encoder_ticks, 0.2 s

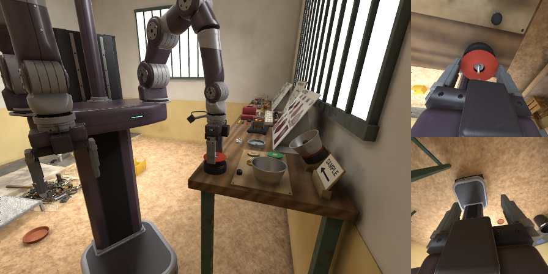R joints -7 15 27 128 0 10 7, 313 -157 102, 0 0 -100, 0 -100 0, 94. L joints 14 26 29 113 0 12 16, 360 265 58, 0 0 -100, 50 -86 0, 83. Torso joints 713. Base. Camera 808 -161 332, -73 61 -31, 64 77 0
1967,2214,2351,3509,2049,2166,2128,94,2209,2343,2383,3335,2045,2179,2234,83,713,0,0,2048

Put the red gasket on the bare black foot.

1967,2214,2351,3509,2049,2166,2128,94,2210,2352,2387,3329,2044,2172,2233,73,713,0,0,2048
